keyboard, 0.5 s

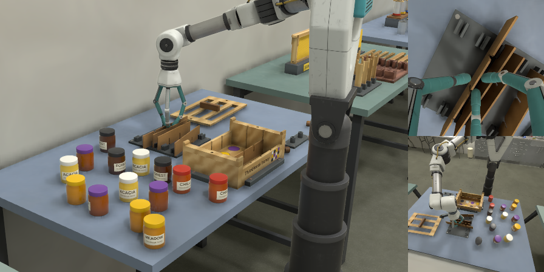R -101 745 1951, 0 100 0, 82 0 -57, 19, tips 0 -16 199, 14 8 199, -14 8 199. Base. Camera 800, 1 37 93, 100 -3 0

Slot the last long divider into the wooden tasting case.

> f1 w1 x5 thumb 0 5 0 index -4 -2 0 middle 4 -2 0
